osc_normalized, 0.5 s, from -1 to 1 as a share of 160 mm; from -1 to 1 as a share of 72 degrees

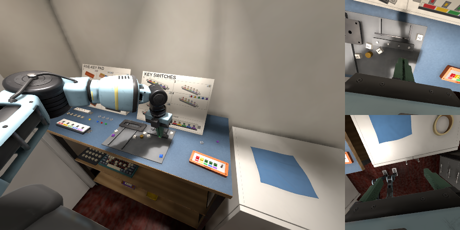R 414 -377 201, 0 0 -100, 0 -100 0, 110. L 553 211 59, 0 0 -100, -6 -100 0, 3. Base. Camera 195 28 469, 76 25 -60, 32 -95 0

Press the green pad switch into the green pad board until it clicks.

[0.000, 0.000, 0.000, 0.000, 0.000, 0.000, -1.00, -0.152, -0.732, 0.005, -0.001, 0.000, -0.020, 0.93, 0.000, 0.000, 0.000]
